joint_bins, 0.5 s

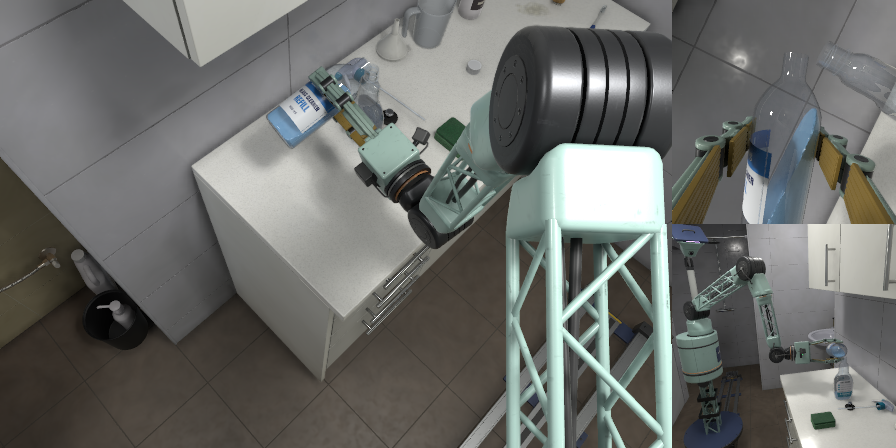R joints 46 64 105 -38 -81 79, 875 -587 225, 99 -16 0, -5 -31 -95, 78. Torso joints 275. Camera 399 -82 1001, 30 -35 -89, -71 -71 5

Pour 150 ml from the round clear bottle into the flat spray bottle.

128 126 129 128 129 154 107 128
